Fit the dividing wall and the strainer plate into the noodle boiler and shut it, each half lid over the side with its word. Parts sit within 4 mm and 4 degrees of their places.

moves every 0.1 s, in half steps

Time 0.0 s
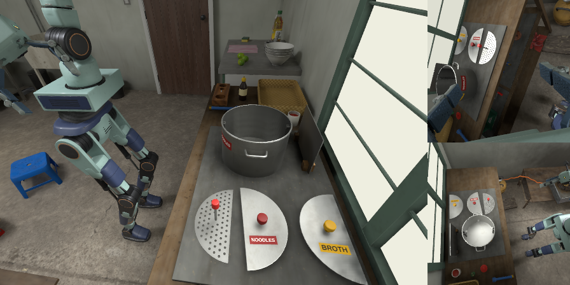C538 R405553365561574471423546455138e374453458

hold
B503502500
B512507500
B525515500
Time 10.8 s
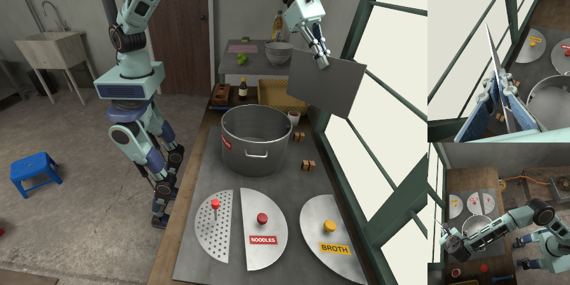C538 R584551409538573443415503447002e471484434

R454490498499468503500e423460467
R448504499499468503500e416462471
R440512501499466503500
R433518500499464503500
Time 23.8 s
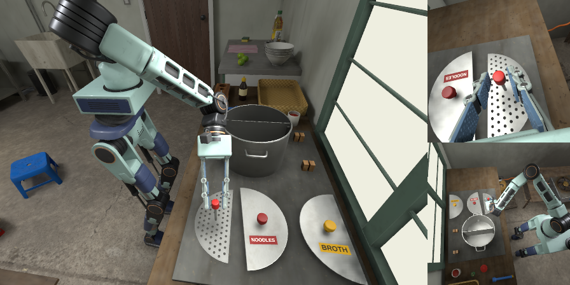C538 R502622338500568427400500500031e441516363

hold
hold
hold
hold
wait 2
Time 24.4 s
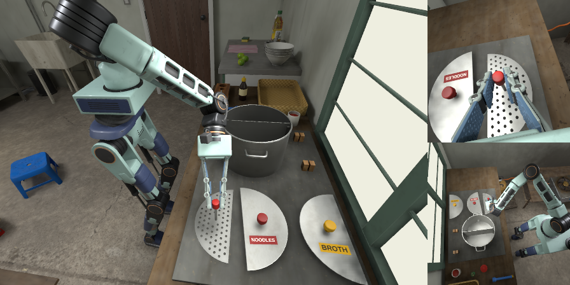C538 R502622338500568427400500500021e441516363

R501478502
R499452503
R495430503500492500500e468444512
R492420506500484500500e449434514
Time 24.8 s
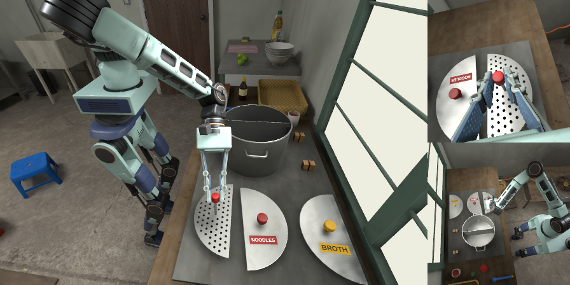C538 R502614339502569427400500498021e438508365

R488422511500474500500e436428519
R483428515498468501500e428424525
R481428516498462501500e417422535
R479430517500462500500e411422545
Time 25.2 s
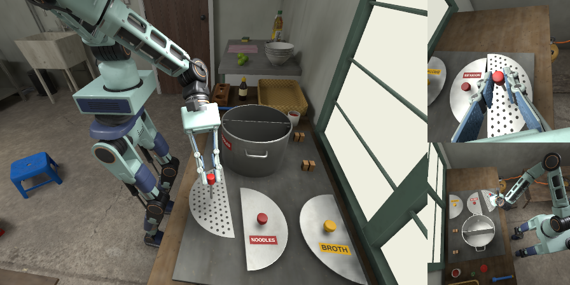C538 R499597341519568429403500475021e422492370

R479428517500462500500e407424556
R482430518499462503500e410428566
R488432520499462503500e416436574
R492438524500462500500e429446576
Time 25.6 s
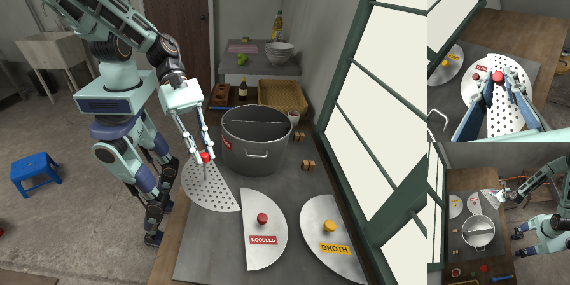C538 R495582345538569438414500448021e402477384

R503450532500462500500
R515460539500462500500
R531466547500462500500
R541474555500462500500
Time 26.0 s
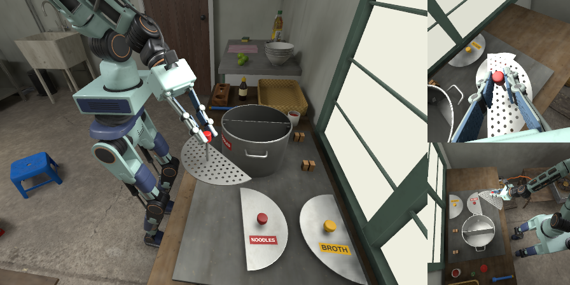C538 R498572353554569451432500426021e393468397

R556486566500460500500
R567494571499460498500
R574500575499462498500
R577504578500462500500
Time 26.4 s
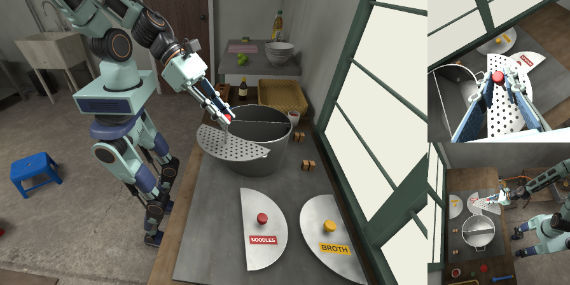C538 R511571368566568468457500410021e397468396

R579504581500460500500
R576504580502462499500
R573502578502462499500
R572502576500464500500
